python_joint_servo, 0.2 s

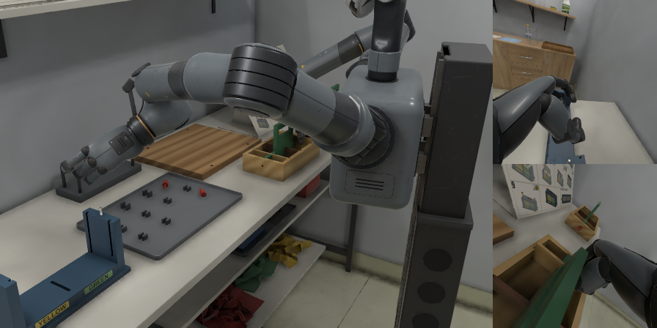R joints 71 123 -97 130 -121 83 -49, 303 -494 69, 2 -5 -100, -17 -98 5, 0, tips 17 37 123, 24 55 124, 6 53 124, -14 42 56. L joints 128 85 -124 115 -125 74 -17, 606 323 273, 76 -6 -65, -7 -100 1, 18, tips 17 -22 108, 26 -70 109, 6 -44 75, -13 -40 67. Torso joints 602. Base. Camera 14 1125 708, 26 -87 -41, -96 -29 1
right.servo_j([1.241, 2.140, -1.700, 2.268, -2.106, 1.447, -0.856])
right.gripper.move(0.000)
right.move_thumb(0.017, 0.037, 0.123)
right.move_index(0.024, 0.055, 0.124)
right.move_middle(0.006, 0.053, 0.124)
right.move_ring(-0.014, 0.042, 0.056)
left.servo_j([2.232, 1.484, -2.164, 2.012, -2.185, 1.296, -0.305])
left.gripper.move(0.018)
left.move_thumb(0.017, -0.022, 0.108)
left.move_index(0.026, -0.070, 0.109)
left.move_middle(0.006, -0.044, 0.075)
left.move_ring(-0.013, -0.040, 0.067)
torso.move(0.602)
base.move(0.000, 0.000, 0.000)

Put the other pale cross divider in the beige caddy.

right.servo_j([1.232, 2.125, -1.707, 2.259, -2.112, 1.439, -0.844])
right.move_thumb(0.019, 0.063, 0.112)
right.move_index(0.023, 0.042, 0.118)
right.move_middle(0.006, 0.039, 0.115)
right.move_ring(-0.013, 0.042, 0.056)
left.move_thumb(0.017, -0.022, 0.107)
